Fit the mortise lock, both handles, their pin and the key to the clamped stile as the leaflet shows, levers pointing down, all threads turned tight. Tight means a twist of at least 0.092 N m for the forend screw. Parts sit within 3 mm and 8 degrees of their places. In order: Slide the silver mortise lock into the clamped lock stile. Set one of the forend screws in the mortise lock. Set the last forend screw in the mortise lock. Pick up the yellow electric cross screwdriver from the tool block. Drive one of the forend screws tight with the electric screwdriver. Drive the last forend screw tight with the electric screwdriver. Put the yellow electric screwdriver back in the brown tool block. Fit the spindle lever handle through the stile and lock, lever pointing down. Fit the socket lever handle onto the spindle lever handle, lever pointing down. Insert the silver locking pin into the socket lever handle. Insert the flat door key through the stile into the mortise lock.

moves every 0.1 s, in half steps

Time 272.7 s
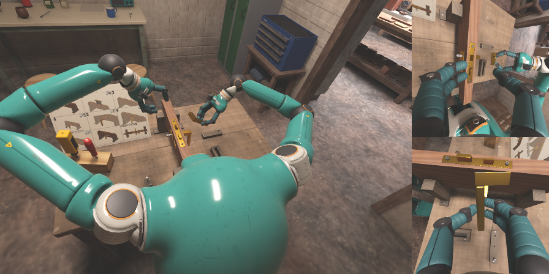C548 R512662411441574469450497587008t500487645i512513646m488512646e615632399 L470630398545581538574442536045t500531645i512469647m488469647e396595319

R416458479488506519500e456508520
R416458479488506519500e452512518
R416464479486506520500e453518517
R429464484489506517500
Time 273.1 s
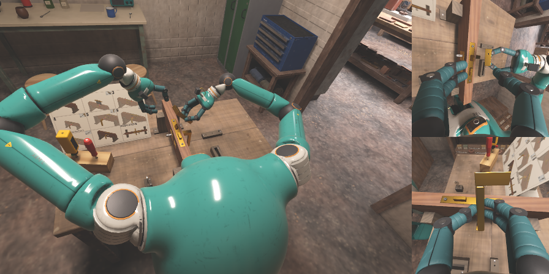C548 R494653406430562465454498589008t500487645i512513646m488512646e605634403 L470630398545581538574442536045t500531645i512469647m488469647e396595319

R447476487493504512500
R471484491497502507500
R493494497499502504500
hold
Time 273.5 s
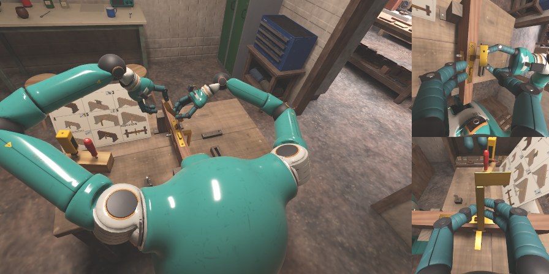C548 R486649403426557464456499590008t500487645i512513646m488512646e600635405 L470630398545581538574442536045t500531645i512469647m488469647e396595319

hold
L507510511
L514520525498500499500
L519526529
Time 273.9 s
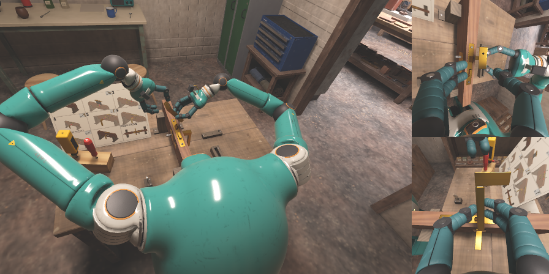C548 R487650403426557464456499590008t500487645i512513646m488512646e600636404 L471632400545581538574442536045t500531645i512469647m488469647e397596322

L518526526
L514524518
L510520512500500500500
L509518510
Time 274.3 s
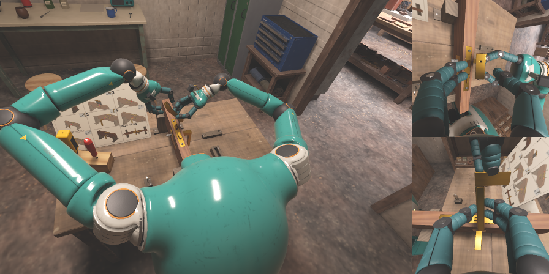C548 R487650404426557464456499590008t500487645i512513646m488512646e600636405 L475637405545581537574443536045t500531645i512469647m488469647e400599327

L510516508
L507510505
L502504501
hold
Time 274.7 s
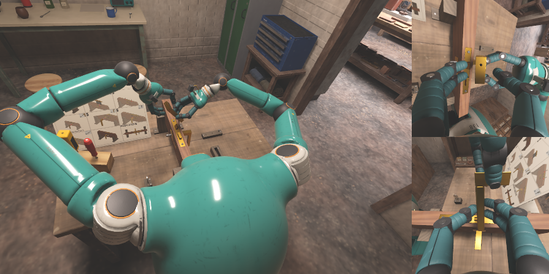C548 R487650404426557464456499590008t500487645i512513646m488512646e600636405 L476640406545581537574443536045t500531645i512469647m488469647e400600329

hold
Lt500497500i500504500m500504500
Lt500496500i500505500m500505500
Lt500496500i500505500m500505500
Lt500496500i500505500m500505500
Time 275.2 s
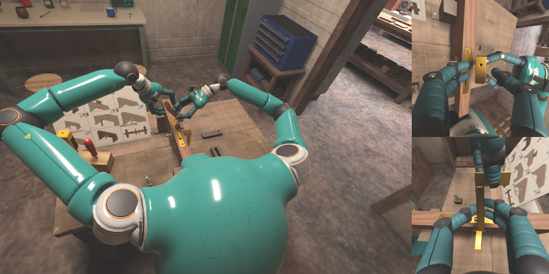C548 R487650404426557464456499590008t500487645i512513646m488512646e600636405 L476640406545581537573443536038t500528645i512473647m488473647e400600329

Lt500496500i500505500m500505500
Lt500496500i500505500m500505500
Lt500496500i500505500m500505500
Lt500496500i500505500m500505500
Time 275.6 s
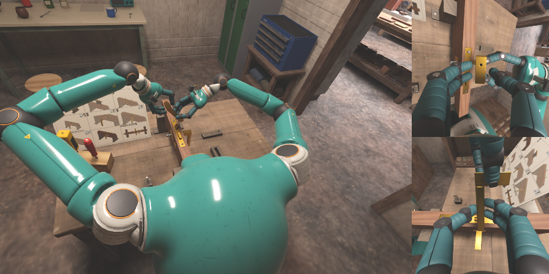C548 R487650404426557464456499590008t500487645i512513646m488512646e600636405 L476640406545581537573443536029t500524645i512478646m488478647e400600328

Lt500496500i500505500m500505500
Lt500496500i500505500m500505500
Lt500496500i500505500m500505500
Lt500496500i500505500m500505500
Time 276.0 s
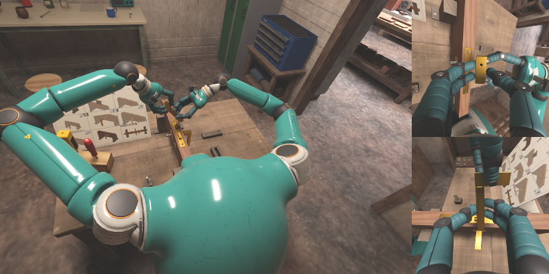C548 R487650404426557464456499590008t500487645i512513646m488512646e600636404 L476640406545581537573443536018t500519645i512484647m488484647e400600328

Lt500496501i500505500m500505500
Lt500496499i500503499m500504499
Lt500487494i500510495m500510495
Lt500479489i500516492m500517492
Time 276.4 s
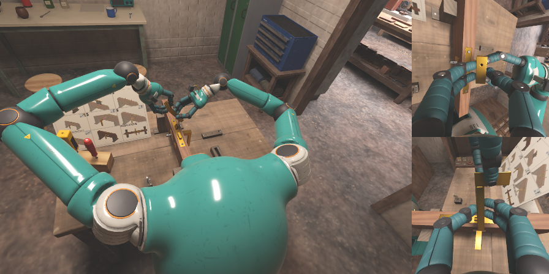C548 R487650404425556464456499590008t500487645i512513646m488512646e601636404 L476640406545581537574443536014t500517645i512486647m488486647e400600328

Lt500478488i500518491m500518491
Lt500477489i500518492m500519492
Lt500478489
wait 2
Rt500511495i500490496m500491496
Rt500499500i500499500m500499500
Rt500499500i500501500m500501500
Rt500498500i500503500m500503500
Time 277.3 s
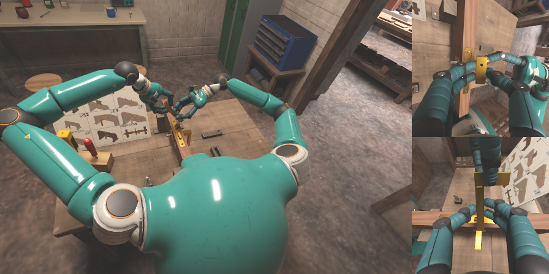C548 R487650404425556464456499590011t500485645i512514647m488513647e600636404 L476640406545581537574443536012t500516644i512487646m488487646e400600329

Rt500497500i500504500m500504500
Rt500492500i500508500m500509500
Rt500492500
hold
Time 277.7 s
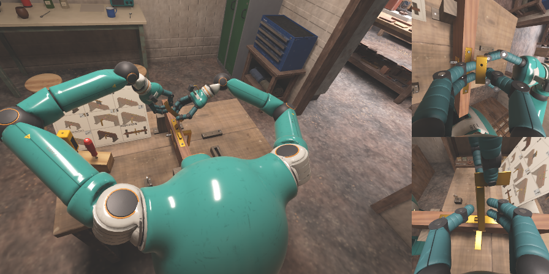C548 R487650404426556464456499590025t500479645i512521646m488521647e601636404 L476640406545581537574443536012t500516644i512487646m488487646e400600329

hold
hold
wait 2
R509494505
R527480512
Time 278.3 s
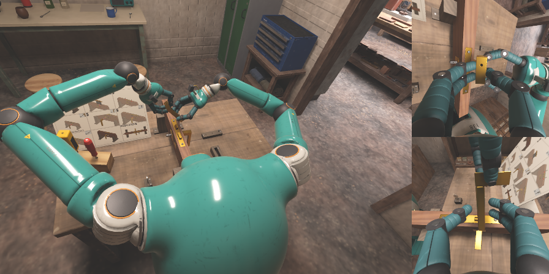C548 R487649404426556464456499590030t500476645i512523647m488523647e601635404 L476640406545581537574443536012t500516644i512487646m488487646e400600329

R543468521
R554466527501500498500
R560484533505500491500 L496490499502508505500
R564514541510500485500 L491474495506522513500
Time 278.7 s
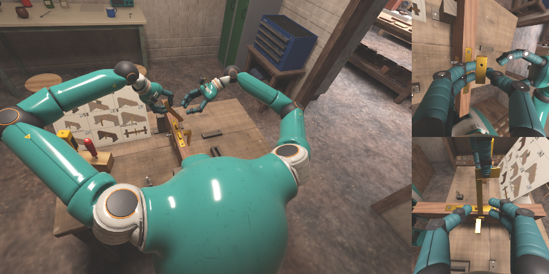C548 R498644410427559466457499590030t500476645i512523647m488523647e608631403 L476639406545582537575444534012t500516644i512487646m488487646e400599329

R553552535512500479500 L480470484509538522500
R531590520513502477500 L460482470511548528500e494484481
R512610507513502477500 L450500464512554530500
R504612500513502477500 L455520466511556528500
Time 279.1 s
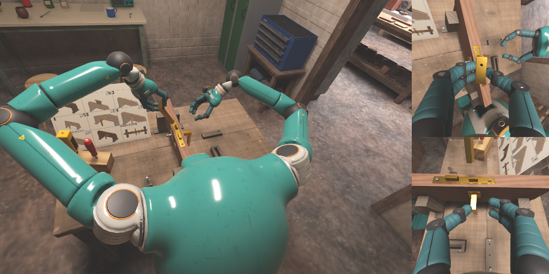C548 R506660415437573473457496590030t500476645i512523647m488523647e610632401 L468635401539587529591459502012t500516644i512487646m488487646e399597325

R503602499512502481500e493518502 L471544476507558526500
R502578501509500486500 L482556487508560524500
R502546501505500491500 L491566495507560522500
R502520501502500494500 L496574499505560521500
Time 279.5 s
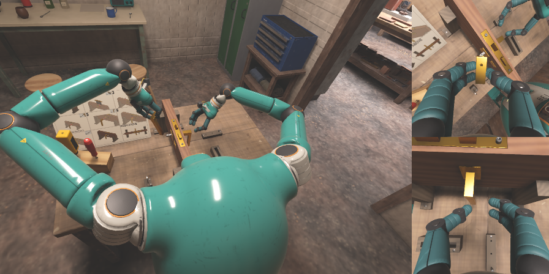C548 R506678416445580478457495590030t500476645i512523647m488523647e609636401 L464647397533593519589477460012t500516644i512487646m488487646e399602327

L500580500505560521500
R500500500 L502582501505560521500e518528532
L503582503505560521500e520526533
L503580503505560521500
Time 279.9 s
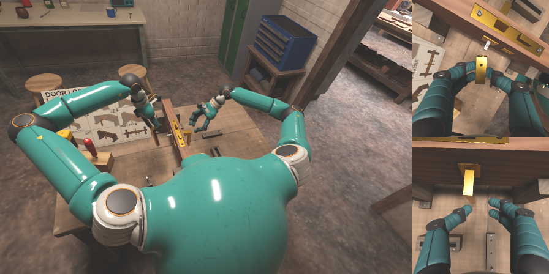C548 R506678416446581478457495590030t500476645i512523647m488523647e609636401 L464663397525596510569489428012t500516644i512487646m488487646e402609334

L502574501505556521500
L500558500504546517500
L501538498502530511500
L501518498
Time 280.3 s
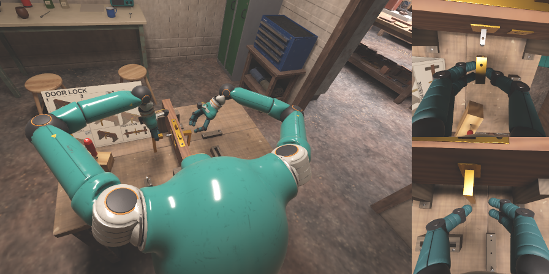C548 R506678416446581478457495590030t500476645i512523647m488523647e609636401 L464678397514599505538499408012t500516644i512487646m488487646e405614339

hold
hold
hold
R489500496 L509496505500504504500
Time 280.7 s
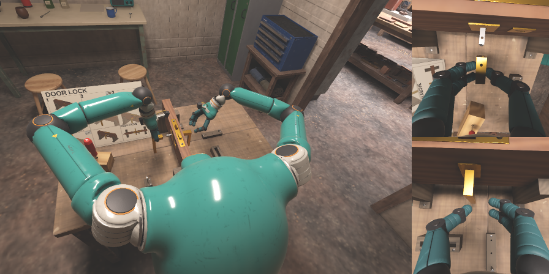C548 R506678416446581478457495590030t500476645i512523647m488523647e609636401 L464679397513599505536500407012t500516644i512487646m488487646e405615339

R481500493502502501500 L516494508500506506500
R481500493 L518494509500504506500
R489500496 L514498508498502506500
R494500498 L511498506499502504500
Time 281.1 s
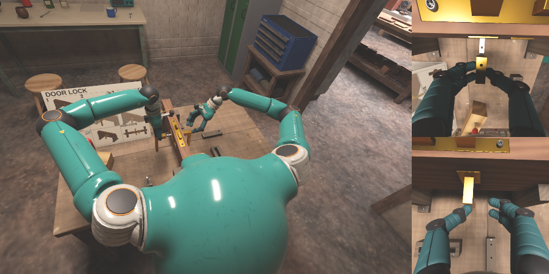C548 R503678414445581480458494591030t500476645i512523647m488523647e606636402 L467678398508600503533500406012t500516644i512487646m488487646e409614343

R498500499 L509498504
L508498501
L509500504
L513500505
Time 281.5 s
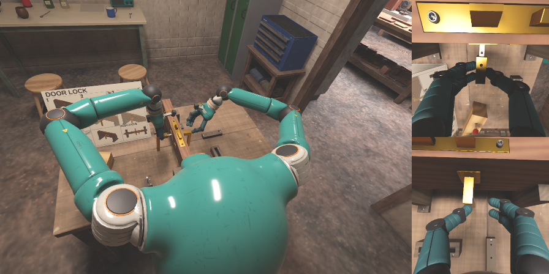C548 R503678414445581480458494591030t500476645i512523647m488523647e606636402 L469678399508600503533500405012t500516644i512487646m488487646e411614344

L516500504
Rt500499501 L516500504
L515498506
L515498506
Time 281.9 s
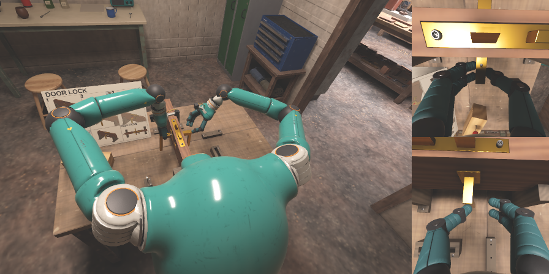C548 R503678414445581480458494591030t500476646i512523647m488523647e606636402 L472678400508600503533500406012t500516644i512487646m488487646e413614347

L514498503
hold
L504498501
hold
hold
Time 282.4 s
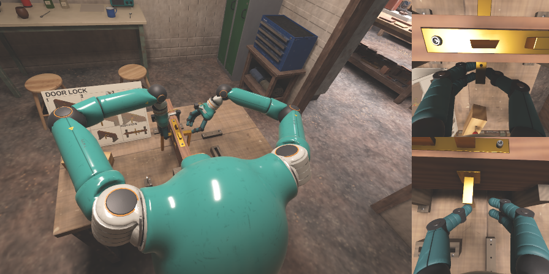C548 R503678414445581480458494590030t500476646i512523647m488523647e606636402 L473678401508600503533500406012t500516644i512487646m488487647e414614348

R520512514501502492500t500505500i500495500m500495500 Lt500489495i500509497m500510496
R544524530505502481500 Lt500501500i500501500m500501500
R570536546509504469500t500506500i500495500m500495500 Lt500501500i500499500m500499500
R585544553512506464500t500505500i500495500m500495500 Lt500502500i500497500m500497500
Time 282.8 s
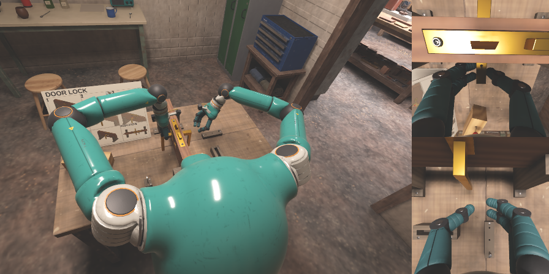C548 R514684422459590485459497591020t500481646i512518647m488518647e608634402 L474678401508600503533501405016t500518645i512485647m488486647e414614348

R590548557512506462500t500506498i500496499m500495499 Lt500502500i500496500m500496500
R591548558513504460500t500502500i500497500m500497500 L500496500t500506500i500492500m500491500
R589546559513504460500t500506498i500496499m500496499e496482505 L500478500
R585546558513506460500t500499500i500501500m500501500 L496458499498498499500t500503500m500495500
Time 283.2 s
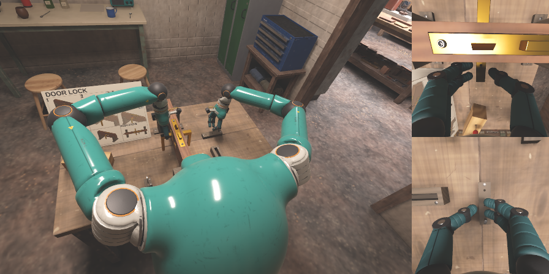C548 R533695435485599495462499593010t500487645i512513646m488514646e608631402 L474675401508600503533501405029t500524645i512478647m488478647e414613348

R570538546510504467500i500500501m500501500 L484454496494486493500t500501500
R552528532507502477500t500497501i500501501m500501501 L471464493487474484500
R526514516505502487500t500499501 L457484490479460477500
R509504505 L449504489470450472500
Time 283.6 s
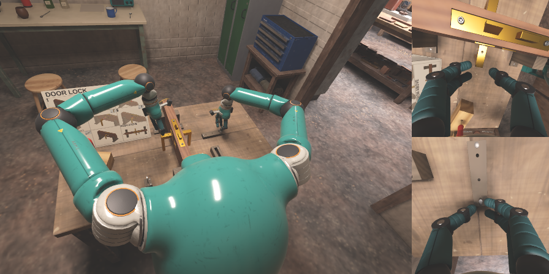C548 R543700442500600500464500593014t500484645i512515647m488515647e607631403 L467669399521598495553484416030t500524645i512477647m488477647e410612343

L450522490466448472500
L455532489463448473500
L459538491460450474500e482536480
L460542491460452474500e487536482
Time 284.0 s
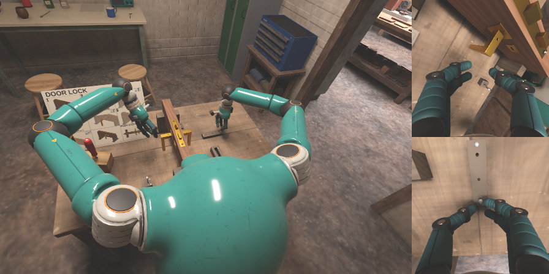C548 R543700442500600500465500593013t500484646i512515647m488515647e607631403 L458676396545587482572452450030t500524645i512477647m488477647e404619338

L469538492467460479500
L479526494477472487500
L490516498488486493500
hold
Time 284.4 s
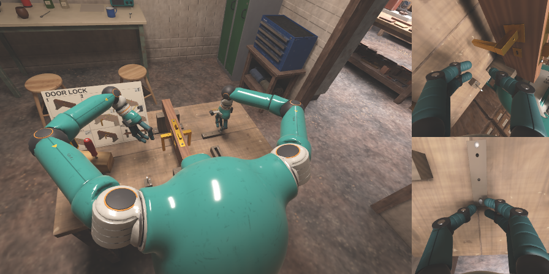C548 R543700442500600500464500593013t500484646i512515647m488515647e607631403 L454681395557579478574439471030t500524645i512477647m488477647e403625335

L500500500
hold
R498502499
R498510499
R501520498
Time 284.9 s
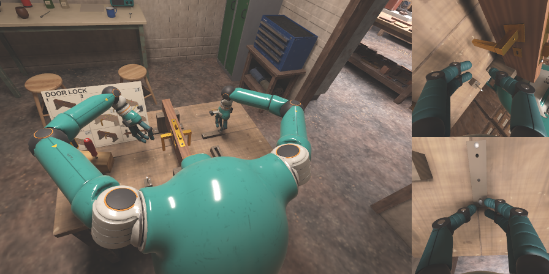C548 R543701442500600501464499593013t500484646i512515647m488515647e607631403 L454681395557580479574440471030t500524645i512477647m488477647e403625335

R501522498
R500516500
R499512502
R500512500
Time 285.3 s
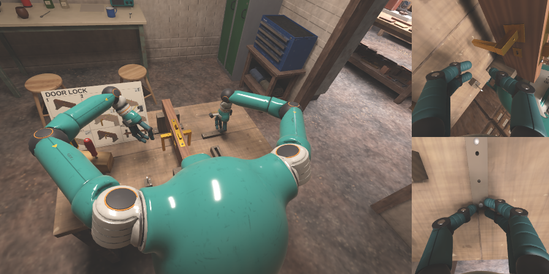C548 R543704442500600500465500593013t500484646i512515647m488515647e606633403 L454681395556580479574440471030t500524645i512477647m488477647e403625335

R500508500
hold
R500500500
hold
Rt500505500i500495500m500495500
Ri500494500m500494500
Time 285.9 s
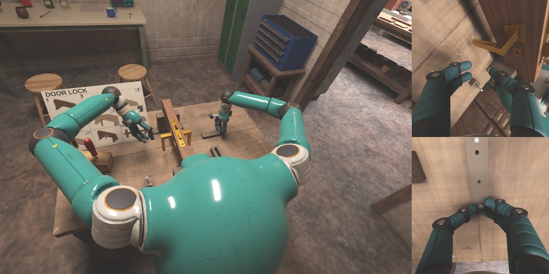C548 R543706442500600500465500593012t500485646i512514647m488514647e606634403 L454681395556580479574440471030t500524645i512477647m488477647e403625335

Rt500505500i500494500m500494500
Rt500505500i500494500m500494500
Rt500501499i500498499m500498499
Rt500504498i500496498m500497498
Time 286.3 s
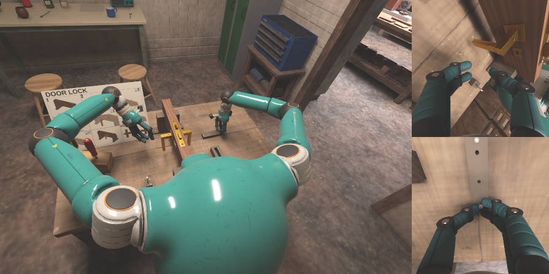C548 R543706442500600500465499593002t500490646i512510648m488508647e606633403 L454681395556580479574440471030t500524645i512477647m488477647e403625335

Rt500505497i500495497m500497498
R500494500t500506498i500494498
R500486500
R500482500
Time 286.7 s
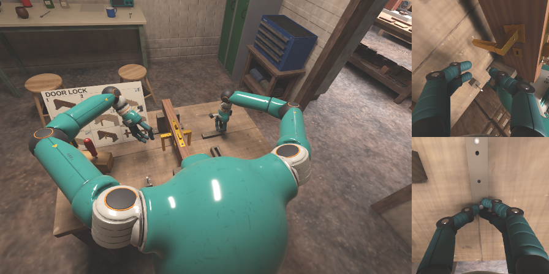C548 R543704442500600500464499593000t500491645i512510647m488505645e606633403 L454681395556580479574440471030t500524645i512477647m488477647e403625335

R500482500t500504498
R500474500i500493497
R500468500
R500478500
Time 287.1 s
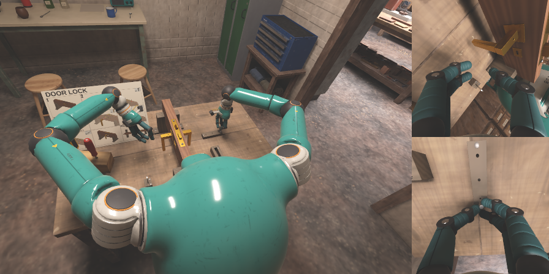C548 R543699442500600501465499594000t500491645i512509647m488505645e607630403 L454681395556580479574440471030t500524645i512477647m488477647e403625335

R500494500
hold
hold
R486478492499480502500
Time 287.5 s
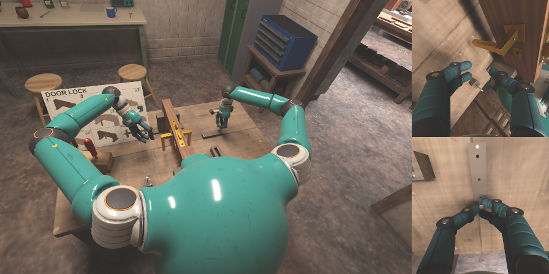C548 R543698441500600500463500593000t500491645i512509647m488505645e607630403 L454681395556580479574440471030t500524645i512477647m488477647e403625335

R472452483497458501500
R461432479497440501500
R454424474497430501500e479462511
R452418473497426501500e476458512
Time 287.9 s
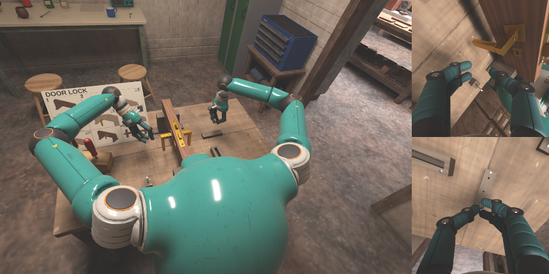C548 R534683436499600499426500567000t500491645i512509647m488505645e604624405 L454681395556580478574440471030t500524645i512477647m488477647e403625335

R455418472497426503500
R453418472497426503500
R453418472499426504500
R449420470497424503500
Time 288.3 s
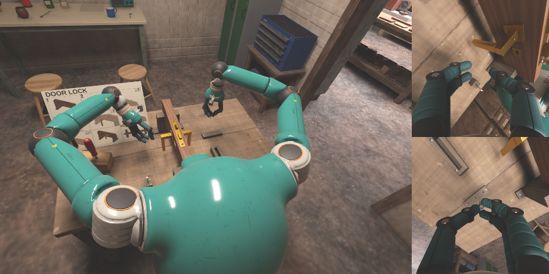C548 R525665430499600497402499517000t500491645i512509647m488505645e597617407 L454681395556580479574440471030t500524645i512477647m488477647e403625335

R449426470497426501500
R444434468499424504500t500503499
R441446465499424504500e445474505
R434460460497424503500e438478505
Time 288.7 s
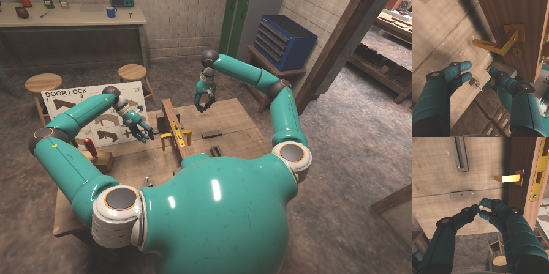C548 R513652422500600496408498462000t500491645i512509647m488505645e586611409 L454681395556580479574440471030t500524645i512477647m488477647e403625335

R427470455499426504500e435472501
R424486452498426506500e434476501
R420490451498426506500e430484497
R418502450498424506500e423500494
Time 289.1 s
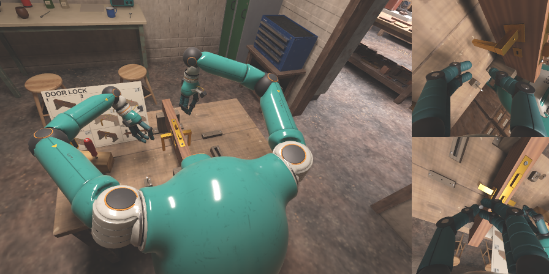C548 R499649413500600494436495423000t500491645i512509647m488505645e572607409 L454681395556580479574440471030t500524645i512477647m488477647e403625335

R418508450498426506500e424508493
R420514451497424507500e425512489
R427528455497426507500e432520487
R439540462500432506500
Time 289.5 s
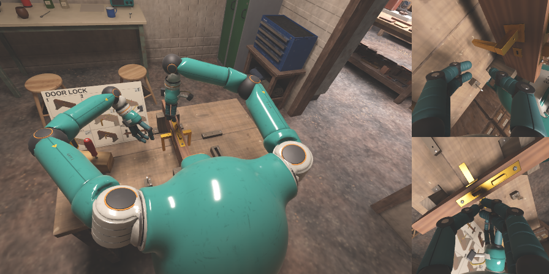C548 R480653401501600492494492401000t500491645i512509647m488505645e555609406 L454681395556580479574440471030t500524645i512477647m488477647e403625335

R456552470500444506500
R475554482499466504500
R489546494499486502500
R498542499
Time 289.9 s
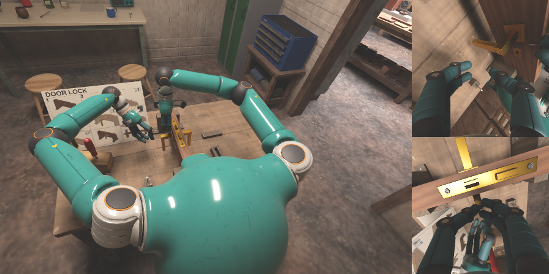C548 R475664398501600491516491402000t500491645i512509647m488505645e549616405 L454681395556580479574440471030t500524645i512477647m488477647e403625335

R500536500
R502522501
R500508500
hold
hold
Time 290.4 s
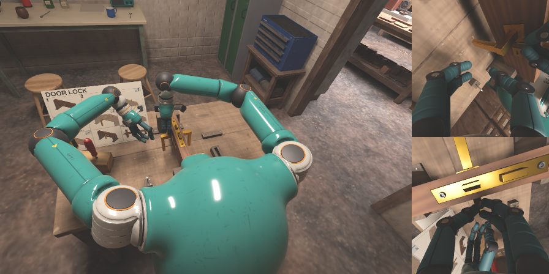C548 R475668398501600491516491402000t500491645i512509647m488505645e550619405 L454681395556580479574440471030t500524645i512477647m488477647e403625335

R501502503
R502504507
R501506509
R500504506
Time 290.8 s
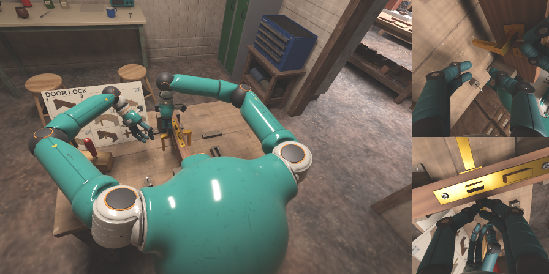C548 R475669399500600491516491402000t500491645i512509647m488505645e550619405 L454681395556580479574440471030t500524645i512477647m488477647e403625335

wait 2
R500500500
hold
R500502500
R500504500
R502506501
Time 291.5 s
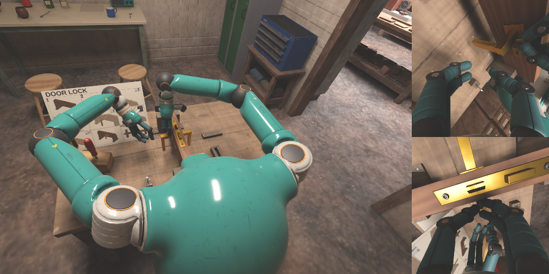C548 R475669399500600491516491402000t500491645i512509647m488505645e550619405 L454681395556580479574440471030t500524645i512477647m488477647e403625335

R502506501
R502506501t500503499i500492497
R500506500
R500504500
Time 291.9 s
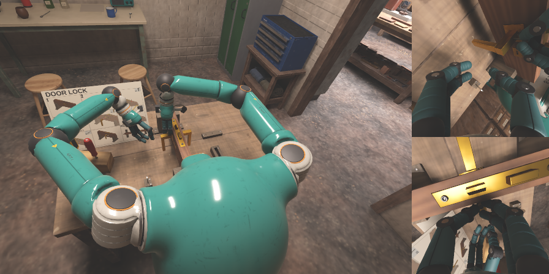C548 R476671400500600491516491402000t500491645i512509647m488505645e550620405 L454681395556580479574440471030t500524645i512477647m488477647e403625335

R500502500
hold
hold
R500502500
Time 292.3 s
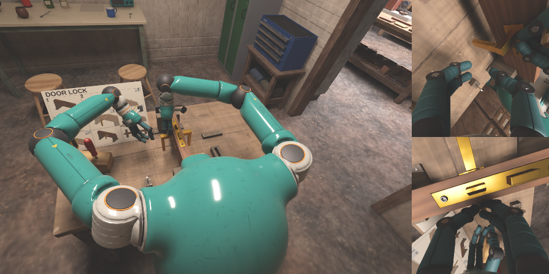C548 R476671400500600491516491402000t500491645i512509647m488505645e550620405 L454681395556580479574440471030t500524645i512477647m488477647e403625335

R500504500
R502506501
R502506501
hold
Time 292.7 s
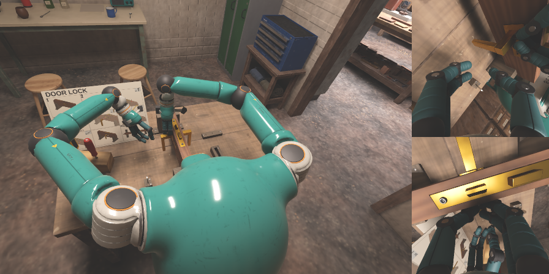C548 R476672400500600491516491402000t500491645i512509647m488505645e551621405 L454681395556580479574440471030t500524645i512477647m488477647e403625335

hold
hold
R500504500
R500506500
